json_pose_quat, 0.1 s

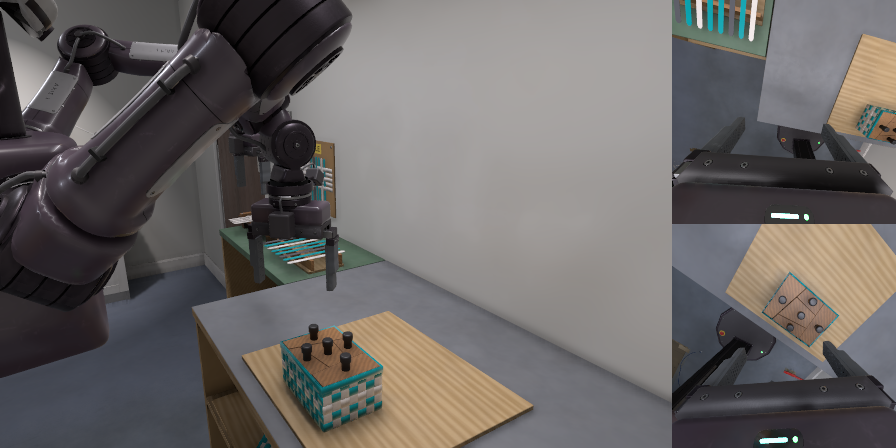R 390 -149 231, 0 0 -100, 57 -82 0, 110. L 524 232 304, 0 0 -100, 0 -100 0, 110. Base. Camera 41 -721 508, 58 77 -28, 79 -61 -2
{"right": {"position": [0.390, -0.149, 0.231], "rotation": [0.002, 0.954, 0.299, 0.000], "gripper": 0.110}, "left": {"position": [0.524, 0.232, 0.304], "rotation": [0.000, -1.000, 0.000, 0.001], "gripper": 0.110}, "base": [0.000, 0.000, 0.000]}

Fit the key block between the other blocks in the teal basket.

{"done": true}
